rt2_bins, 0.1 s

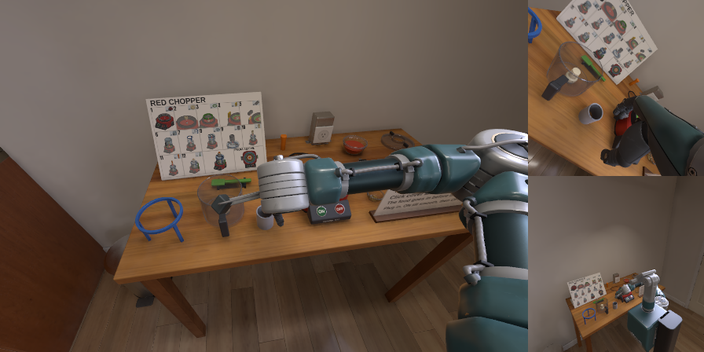R 458 -94 150, 5 -19 -98, 100 2 4, 67, tips 15 6 124, 23 89 125, 7 89 125, -10 40 66, -21 39 59. Base. Camera 136 -16 553, 74 -11 -67, -15 -99 0

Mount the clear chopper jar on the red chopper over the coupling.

0 133 145 128 134 125 130 116 127 111 129 128 135 128 129 134 129 128 128 130 128 127 130 128 128 128
